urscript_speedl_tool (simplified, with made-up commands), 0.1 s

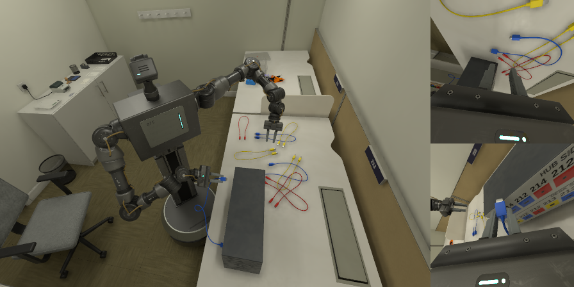R -50 902 628, 90 42 8, -19 57 -80, 20. L 271 927 919, -18 87 -46, 97 7 -24, 32. Base. Camera 1127, -6 71 70, 100 9 0

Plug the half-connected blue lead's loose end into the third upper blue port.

right: speedl(in_tool([-0.063, -0.004, -0.024, -0.28, -0.21, -0.50]), a=5)
right: rq_move(255)
left: speedl(in_tool([0.137, 0.094, -0.016, -0.18, 0.18, -1.16]), a=5)
left: rq_move(181)
set_base([0.000, 0.000, 0.00])
